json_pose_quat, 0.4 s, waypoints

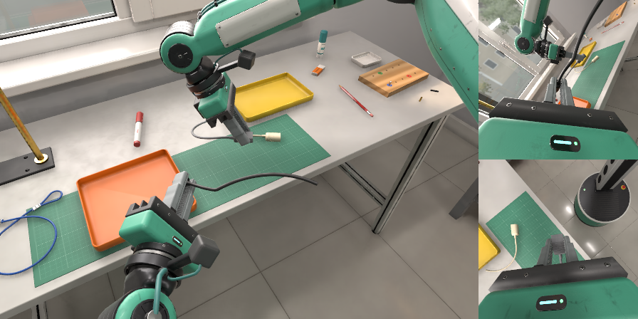R 468 -524 147, -50 3 -86, -10 99 9, 23. L 533 -329 209, 1 -100 -3, -54 2 -84, 9. Camera 403 -27 588, 10 -69 -72, -99 -14 -1
{"right": {"position": [0.468, -0.524, 0.147], "rotation": [0.260, 0.058, -0.963, -0.031], "gripper": 0.023}, "left": {"position": [0.533, -0.329, 0.209], "rotation": [0.192, 0.203, -0.689, 0.669], "gripper": 0.009}}

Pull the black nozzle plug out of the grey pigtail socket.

{"right": {"position": [0.421, -0.576, 0.124], "rotation": [0.253, 0.198, -0.947, 0.030], "gripper": 0.000}, "left": {"position": [0.545, -0.331, 0.212], "rotation": [0.281, 0.304, -0.628, 0.659], "gripper": 0.000}}
